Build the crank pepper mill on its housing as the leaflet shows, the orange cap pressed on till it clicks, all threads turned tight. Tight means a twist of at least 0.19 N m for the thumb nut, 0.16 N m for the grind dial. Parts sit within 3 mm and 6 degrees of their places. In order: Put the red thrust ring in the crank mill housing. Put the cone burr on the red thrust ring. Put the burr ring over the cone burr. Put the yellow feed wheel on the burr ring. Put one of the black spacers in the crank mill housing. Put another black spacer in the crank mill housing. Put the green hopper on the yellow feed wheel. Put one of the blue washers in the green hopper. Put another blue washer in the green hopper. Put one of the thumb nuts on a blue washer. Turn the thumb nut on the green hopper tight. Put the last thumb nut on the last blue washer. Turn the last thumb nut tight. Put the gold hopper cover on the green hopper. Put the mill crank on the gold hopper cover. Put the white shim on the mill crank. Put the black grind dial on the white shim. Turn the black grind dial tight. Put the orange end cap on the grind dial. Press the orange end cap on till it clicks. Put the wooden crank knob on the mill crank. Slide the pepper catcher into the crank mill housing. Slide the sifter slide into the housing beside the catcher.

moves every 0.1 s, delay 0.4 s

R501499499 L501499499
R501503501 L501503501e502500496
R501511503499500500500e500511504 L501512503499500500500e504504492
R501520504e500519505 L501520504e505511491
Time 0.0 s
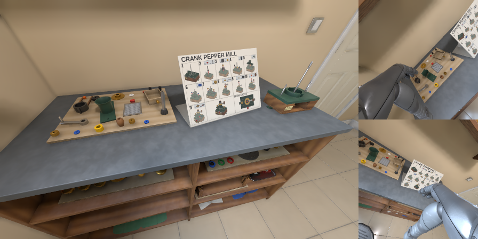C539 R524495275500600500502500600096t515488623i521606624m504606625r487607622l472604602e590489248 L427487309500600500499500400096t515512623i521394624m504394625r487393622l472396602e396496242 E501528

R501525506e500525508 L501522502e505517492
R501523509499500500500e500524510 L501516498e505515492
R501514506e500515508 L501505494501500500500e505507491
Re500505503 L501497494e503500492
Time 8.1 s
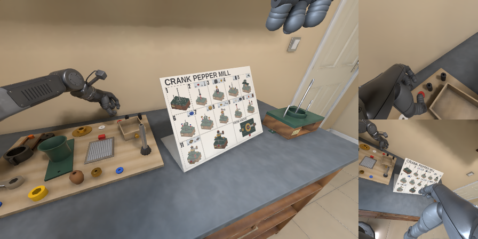C532 R524498269500600497500503600096t515488623i521606624m504606625r487607622l472604602e590491242 L430576383537593503509500400018t517476606i517430607m506457574r490460566l479461560e403534277 E500517

hold
hold
hold
hold
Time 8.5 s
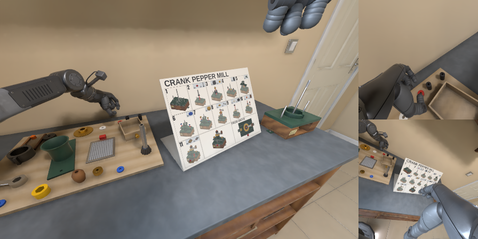C531 R523498270500600498500502600096t515488623i521606624m504606625r487607622l472604602e589492245 L429576384537593504509500400018t517476606i517430607m506457574r490460566l479461560e403535280 E500517

hold
hold
L500508501
L499516502
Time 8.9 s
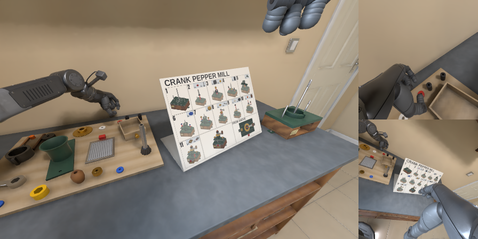C532 R523498270500600497500503600096t515488623i521606624m504606625r487607622l472604602e590492244 L429576384537593504509500400018t517476606i517430607m506457574r490460566l479461560e404535280 E500517

L499524503
L499526504
L499525504
L499522503
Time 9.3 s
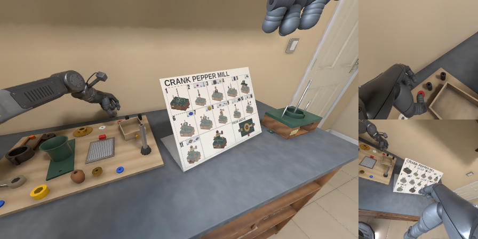C532 R523498270500600497500503600096t515488623i521606624m504606625r487607622l472604602e589492244 L429578384537593504509500400018t517476606i517430607m506457574r490460566l479461560e404536280 E500517

L500515501
R501499498 L500510500
L501504499
L501501499
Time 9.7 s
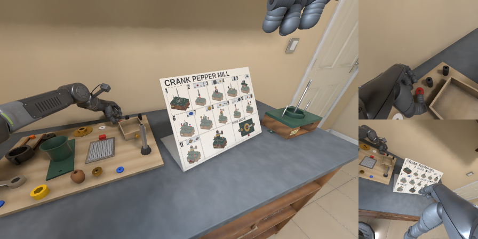C532 R523498270500600497500503600096t515488623i521606624m504606625r487607622l472604602e590492244 L428590386537593503509500400018t517476606i517430607m506457574r490460566l479461560e404542282 E500517

hold
hold
hold
L501500499t500501501
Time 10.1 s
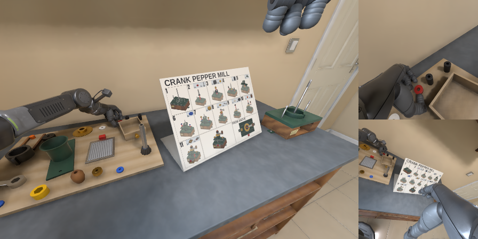C532 R523498270500600497500503600096t515488623i521606624m504606625r487607622l472604602e590492244 L428593387537593504509500400018t517476606i517430607m506457574r490460566l479461560e404544283 E500517

L501501499
L501502499
L501499499
Lt499501501
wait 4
L502492494500501500500
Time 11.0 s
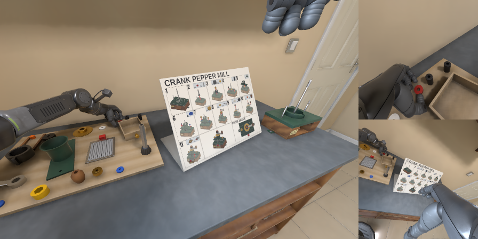C532 R523498270500600497500503600096t515488623i521606624m504606625r487607622l472604602e590492244 L428593387537593504509500400018t517476606i517430607m506457574r490460566l479461560e404544283 E500517

L503486491
L502485492
hold
hold
hold
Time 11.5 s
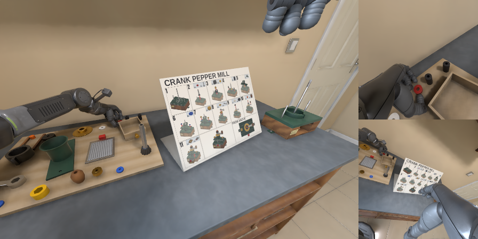C532 R523498270500600497500503600096t515488623i521606624m504606625r487607622l472604602e590492244 L429590385537593503508500400018t516477607i517430607m506457574r490460566l479461560e403542281 E500517

hold
hold
L501502502
L500506506
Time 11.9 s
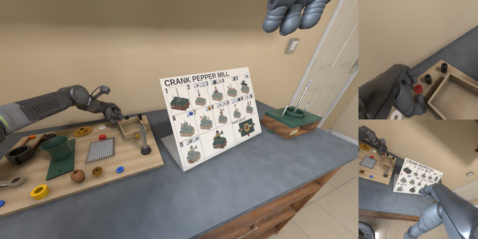C532 R523498270500600497500503600096t515488623i521606624m504606625r487607622l472604602e590492244 L429589385537593503508500400018t516477607i517430607m506457574r490460566l479461560e402541281 E500517

L500509505
L500506502
L500503500
hold
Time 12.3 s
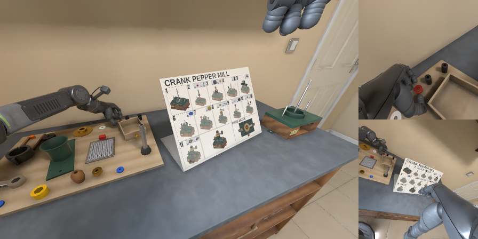C532 R523498270500600497500503600096t515488623i521606624m504606625r487607622l472604602e590492244 L429590385537593503508500400018t516477607i517430607m506457574r490460566l479461560e402541281 E500517

hold
Lt501499499
hold
hold
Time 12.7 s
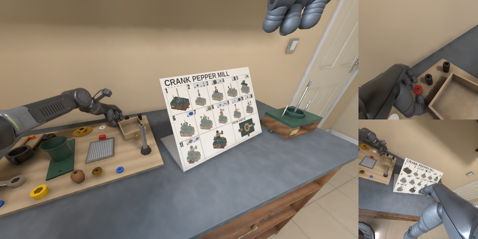C532 R523498270500600497500503600096t515488623i521606624m504606625r487607622l472604602e590492244 L428592387537593503508500400019t517477607i517430607m506457574r490460566l479461560e404544283 E500517

hold
L501499498
hold
L501500499
L501501499
L501502499t499500500
L501499499
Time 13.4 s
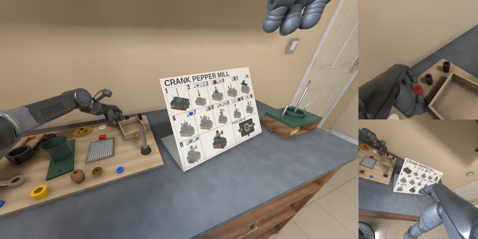C532 R523498270500600497500503600096t515488623i521606624m504606625r487607622l472604602e590492244 L428593387537593503508500400018t517476606i517430607m506457574r490460566l479461560e404544283 E500517

Lt499500501
Li499500501
hold
L500499499
hold
Lt501495500i501505500
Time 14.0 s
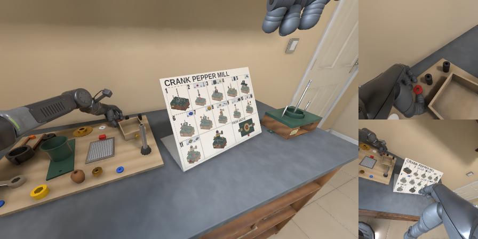C532 R523498270500600497500503600096t515488623i521606624m504606625r487607622l472604602e589492244 L429593387537593503508500400018t517476606i517430608m506457574r490460566l479461560e404544283 E500517

hold
Li501505500
Li501505500
L501499499i500505500
Lt499498500i500505500
Lt499501499i500501499
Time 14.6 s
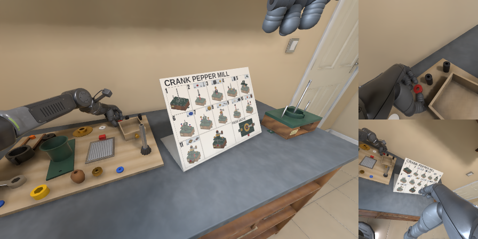C532 R523498270500600497500503600096t515488623i521606624m504606625r487607622l472604602e590492244 L428593387537593503508500400013t518473607i518434608m506457574r490460566l479461560e404544283 E500517

Lt500498498i501503498m500500498r500499499l500500499
L501496498t500497498m500500497r500500497l500500497
L501490498t500496499i500504498m500500497
L505480493t500498500i500503499m500500497r500500497
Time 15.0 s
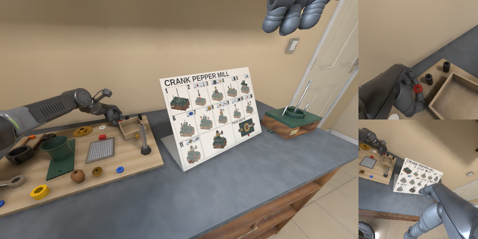C532 R523498270500600497500503600096t515488623i521606624m504606625r487607622l472604602e589492244 L428593387537593503508500400010t518472607i518438609m506457574r490460566l479461560e404544283 E500517

L513472485500502500500t500499500m500500497r500500497l500500498
L521467474500504500500m500500497r500499498
L527465465500505500500l500499498e483476479
L530465460500506500500
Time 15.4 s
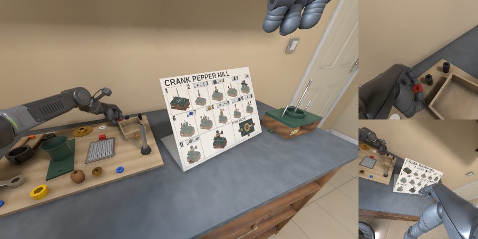C532 R523498270500600497500503600096t515488623i521606624m504606625r487607622l472604602e590492244 L429591386537593503508500400008t518470606i518438608m506457571r490460563l479461557e404543282 E500517

L532465459500507499500
L532466459499507500500
L533465459499506500500i501504499m500499499r499499499
L532465459500506500500i501504498l500500499
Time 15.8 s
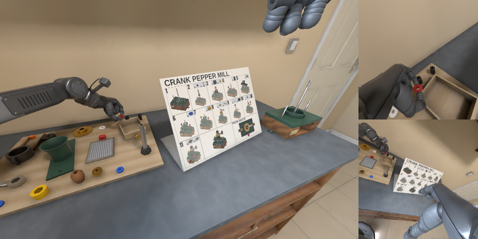C532 R523498270500600497500503600096t515488623i521606624m504606625r487607622l472604602e590492244 L438577374537593501502500400008t518470607i518438608m506457568r490459561l479460555e397532274 E500517

L532465459500507500500t500497499i501506498m500499498r500499498
L532465458500507500500m500500498r500499498l500499498
L532465459499506500500r500499498
L532466459499506499500t499497498m500500498
